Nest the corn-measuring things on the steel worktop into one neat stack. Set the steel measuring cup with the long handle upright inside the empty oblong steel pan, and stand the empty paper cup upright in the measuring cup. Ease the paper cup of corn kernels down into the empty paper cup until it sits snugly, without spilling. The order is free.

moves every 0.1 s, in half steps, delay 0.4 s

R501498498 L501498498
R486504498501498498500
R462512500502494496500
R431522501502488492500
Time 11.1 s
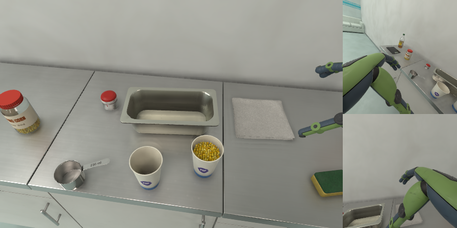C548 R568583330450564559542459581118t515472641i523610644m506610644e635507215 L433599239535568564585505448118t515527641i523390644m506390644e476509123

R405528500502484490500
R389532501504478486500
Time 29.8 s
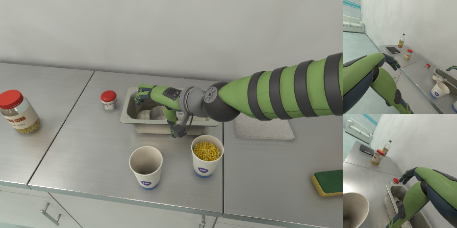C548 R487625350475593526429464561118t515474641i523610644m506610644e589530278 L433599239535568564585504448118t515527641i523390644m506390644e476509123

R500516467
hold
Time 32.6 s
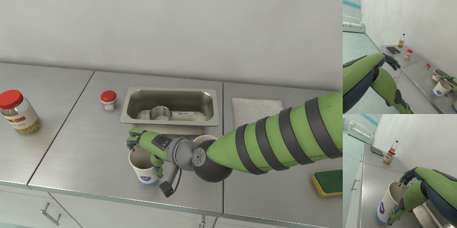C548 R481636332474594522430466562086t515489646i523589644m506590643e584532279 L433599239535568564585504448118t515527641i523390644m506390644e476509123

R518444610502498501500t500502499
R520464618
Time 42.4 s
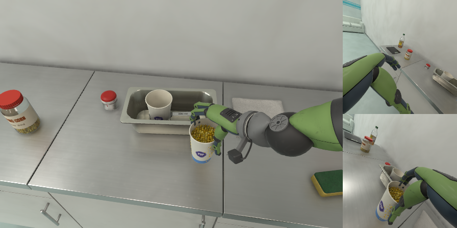C548 R520625345482595525443469576086t515491645i523592644m506592644e609523271 L433599239535568564585505448118t515527641i523390644m506390644e476509123

R473476538502494501500
R473478538
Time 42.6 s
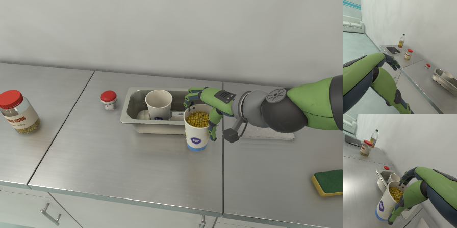C548 R516620350482595524441470575086t515491645i523592644m506592644e607523270 L433599239535568564585505448118t515527641i523390644m506390644e476509123

R472480538502496501500e411498483
R472478536504496502500e410502480
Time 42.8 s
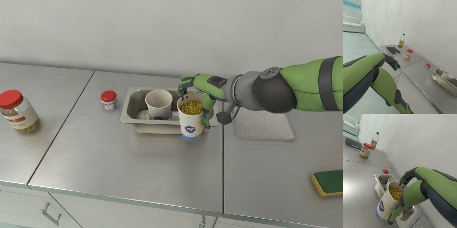C548 R512615356481595524439469573086t515491645i523592644m506592644e600522270 L433599239535568564585504448118t515527641i523390644m506390644e476509123

R475478535504494502500e422508488
R477478536e437514497
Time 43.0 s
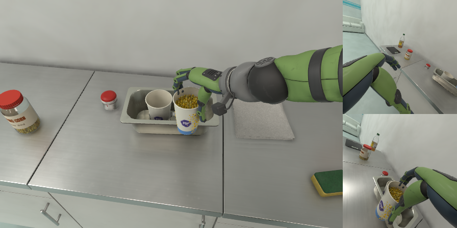C548 R509613359480595524437469572085t515491645i523592644m506592644e594522269 L433599239535568564585505448118t515527641i523390644m506390644e476509123

R477480536502496501500e446518506
R471482544502496501500e443528513
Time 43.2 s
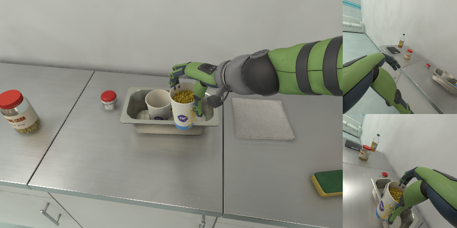C548 R507612362480595523437469571085t515491645i523592644m506592644e590522268 L433599239535568564585505448118t515527641i523390644m506390644e476509123

R455474563502492501500e426546523
R441470579502490501500
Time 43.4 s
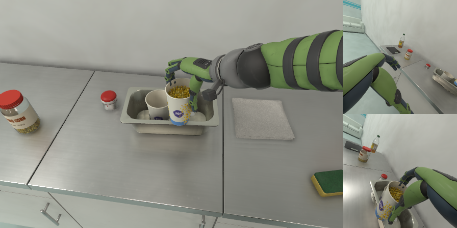C548 R504611366479595524435468569085t515492645i523592644m506592644e580523266 L433599239535568564585504448118t515527641i523390644m506390644e476509123

R437472583502490501500
R447486572
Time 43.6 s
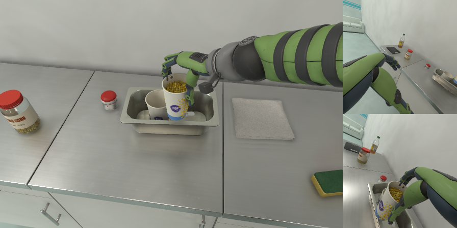C548 R502609370478595524435468568085t515492645i523592644m506592644e576524267 L433599239535568564585505448118t515527641i523390644m506390644e476509123

R467508548502496501500
R481520527502496501500
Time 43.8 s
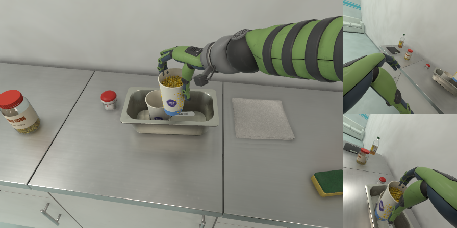C548 R498607375477595524433467567085t515492645i523592644m506592644e568530270 L433599239535568564585505448118t515527641i523390644m506390644e476509123

R495518511
hold
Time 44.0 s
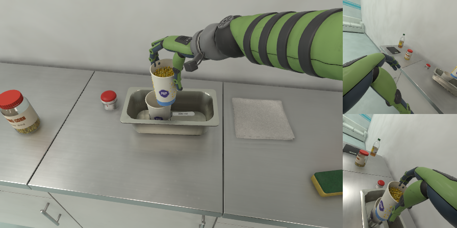C548 R492605383477595523431468565085t515492645i523592644m506591644e562537274 L433599239535568564585504448118t515527641i523390644m506390644e476509123

hold
hold
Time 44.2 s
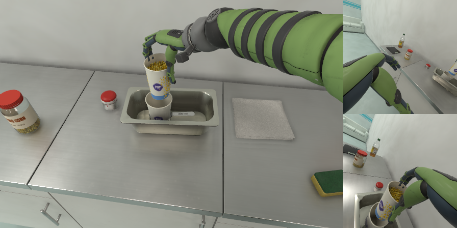C548 R489607387477595523430468564085t515492645i523592644m506592644e560541276 L433599239535568564585504448118t515527641i523390644m506390644e476509123

hold
hold
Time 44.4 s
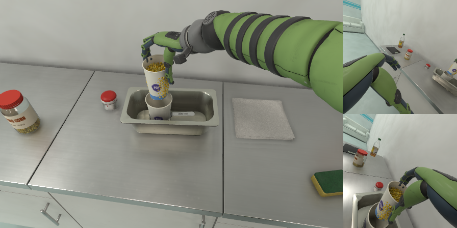C548 R488608388477595523430467563085t515492645i523592644m506592644e560542277 L433599239535568564585505448118t515527641i523390644m506390644e476509122

hold
hold
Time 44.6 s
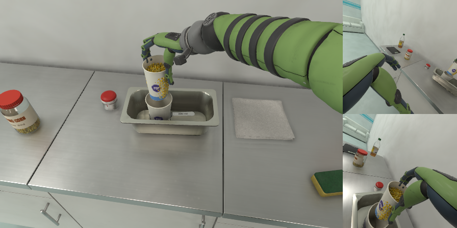C548 R488609388476594523430467563085t515492645i523592644m506592644e560542277 L433599239535568564585505448118t515527641i523390644m506390644e476509122

R502496496
hold
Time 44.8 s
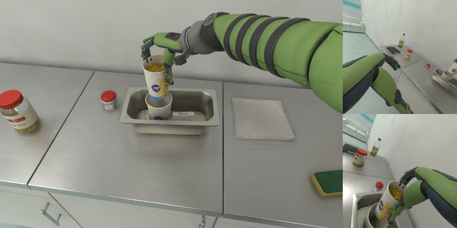C548 R488609388476594523430467563085t515492645i523592644m506592644e560542277 L433599239535568564585504448118t515527641i523390644m506390644e476509123

R502498496
R502510496
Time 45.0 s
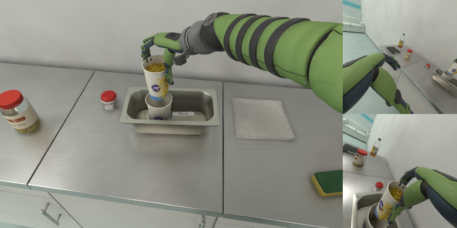C548 R488609388476594523430467563085t515492645i523592644m506592644e560542277 L433599239535568564585504448118t515527641i523390644m506390644e476509123

R503526497
R503550497
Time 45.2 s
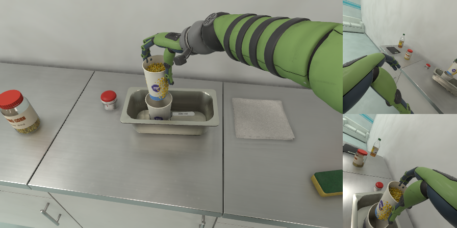C548 R488609388476594523430467563085t515492645i523592644m506592644e560542277 L433599239535568564585504448118t515527641i523390644m506390644e476509123

R503570497
R503582497
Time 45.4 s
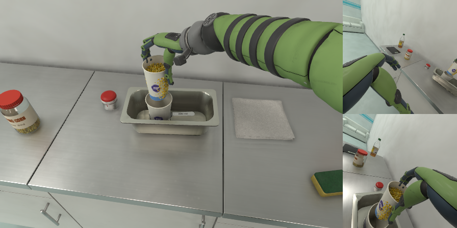C548 R488609388476594523430467563085t515492645i523592644m506592644e560542277 L433599239535568564585504448118t515527641i523390644m506390644e476509123

R502586496e508532530
R501576498
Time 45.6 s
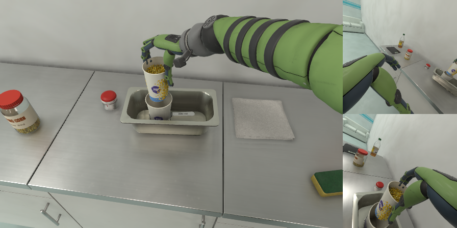C548 R488612388476594523430467563085t515492645i523592644m506592644e560543278 L433599239535568564585504448118t515527641i523390644m506390644e476509123

R501564498
R503546499
